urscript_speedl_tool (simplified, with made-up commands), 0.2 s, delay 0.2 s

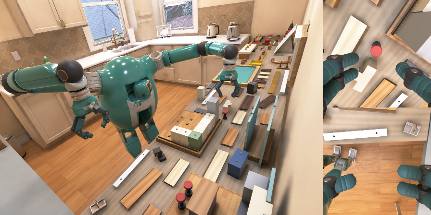R -295 361 493, 1 100 0, -58 1 -82, 48, tips 0 -34 134, 12 31 131, -12 31 131. L 308 461 839, 0 100 0, -100 0 9, 48, tips 0 33 146, 12 -31 146, -12 -32 147. Base. Camera 639, -7 51 86, 99 13 0

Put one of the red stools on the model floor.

right: speedl(in_tool([0.000, 0.000, 0.000, 0.00, 0.00, 0.00]), a=5)
right: rq_move(156)
right: set_thumb([0.000, 0.000, 0.000])
right: set_index([0.000, 0.000, 0.000])
right: set_middle([0.000, 0.000, 0.000])
left: speedl(in_tool([-0.029, 0.001, 0.025, 0.00, 0.00, 0.00]), a=5)
left: rq_move(158)
left: set_thumb([0.000, 0.000, 0.000])
left: set_index([0.000, 0.000, 0.000])
left: set_middle([0.000, 0.000, 0.000])
set_base([0.000, 0.000, 0.00])
